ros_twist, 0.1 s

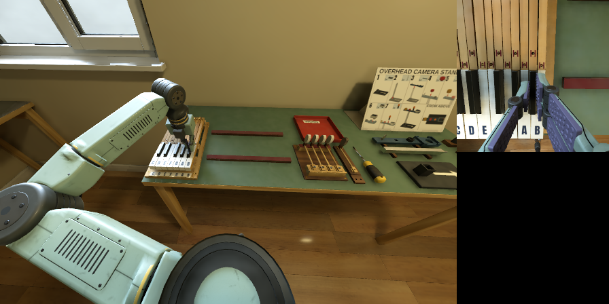R 696 151 77, 18 -2 -98, -6 -100 1, 9. Camera 236 -2 518, 69 -1 -73, -2 -100 0

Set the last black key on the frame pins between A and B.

twist: {linear: {x: 0.000, y: 0.000, z: 0.000}, angular: {x: 0.00, y: 0.00, z: 0.00}}
gripper: {position: 0.000}
